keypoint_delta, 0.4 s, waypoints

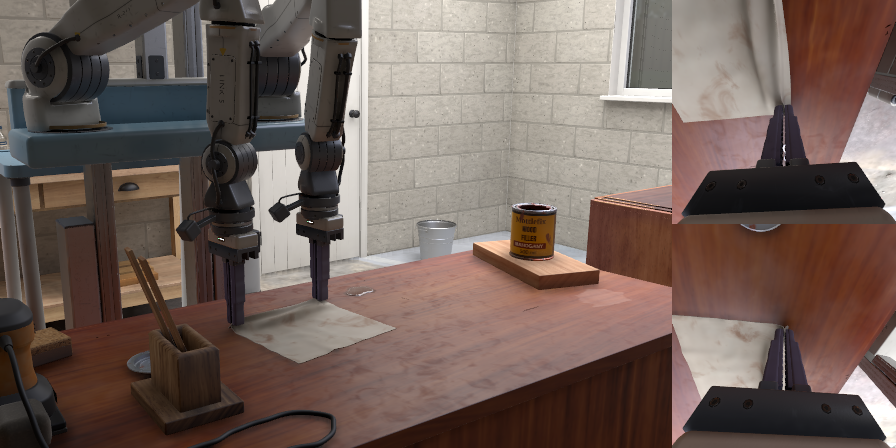R -158 381 1041, 0 100 0, -67 0 74, 3. L -29 381 1158, 0 100 0, -67 0 74, 2. Camera 403, 0 22 98, 100 0 0

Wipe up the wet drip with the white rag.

R503400506502501498496501504 L510400496485497521491501515
